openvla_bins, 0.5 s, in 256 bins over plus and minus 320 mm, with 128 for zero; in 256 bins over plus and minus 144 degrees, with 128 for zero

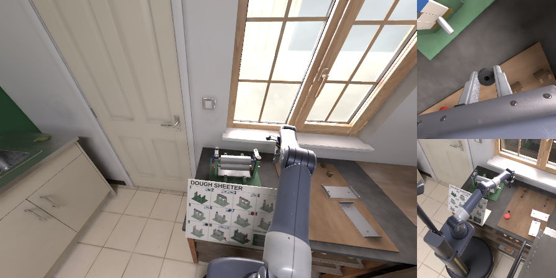R 434 135 902, 0 79 61, 42 -56 72, 27. Base. Camera 798, 0 -79 -61

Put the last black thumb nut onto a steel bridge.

98 102 119 128 95 103 42 128 128 128
